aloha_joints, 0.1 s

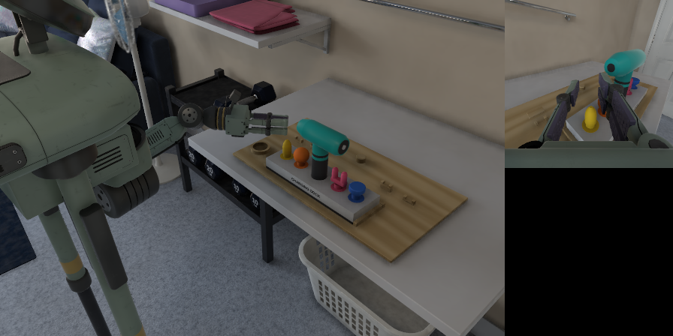R joints -95 59 83 130 71 36 35, 697 -8 154, 63 -77 -7, -77 -64 2, 33. Torso joints 617. Base. Camera -52 -693 738, 55 60 -59, 71 -70 -5
[-1.660, 1.023, 1.447, 2.276, 1.247, 0.622, 0.606, 0.28, 0.617, 0.000, 0.000, 0.000]

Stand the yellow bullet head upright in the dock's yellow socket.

[-1.623, 1.155, 1.338, 2.252, 1.200, 0.669, 0.501, 0.58, 0.617, 0.000, 0.000, 0.000]
